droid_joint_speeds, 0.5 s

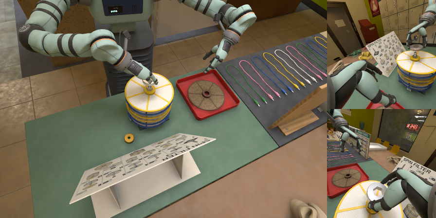R joints 85 42 -53 87 109 -70 54, 553 23 247, -28 41 -87, 82 57 0, 33, tips 14 8 105, 13 70 105, 5 38 52. L joints 50 67 -12 98 122 -90 49, 533 257 256, -17 -47 -87, -94 34 0, 42, tips 13 -2 104, 13 -77 106, 6 -36 62. Torso joints 217. Base. Camera 1002 -94 772, -50 21 -84, 27 96 9

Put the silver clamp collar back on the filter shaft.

[-0.06, 0.00, -0.03, 0.04, -0.12, 0.07, 0.05, 0.77, -0.003, 0.002, -0.001, 0.000, 0.000, 0.000, 0.000, 0.000, 0.000, 0.00, 0.00, 0.00, 0.00, 0.00, 0.00, 0.00, 0.48, 0.000, 0.000, 0.000, 0.000, 0.000, 0.000, 0.000, 0.000, 0.000, 0.000, 0.000, 0.000, 0.000]
